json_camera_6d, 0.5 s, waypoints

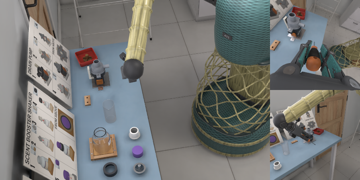R -28 -80 1825, -9 1 100, 98 -19 9, 31. Camera 1433, -6 -68 -73
{"arm": {"position": [-0.028, -0.080, 1.825], "rotation": [-0.194, -0.981, -0.007, 0.977, -0.194, 0.089], "gripper": 0.031}}

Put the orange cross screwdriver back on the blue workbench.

{"arm": {"position": [-0.017, -0.038, 1.848], "rotation": [-0.195, -0.980, -0.032, 0.976, -0.197, 0.096], "gripper": 0.000}}
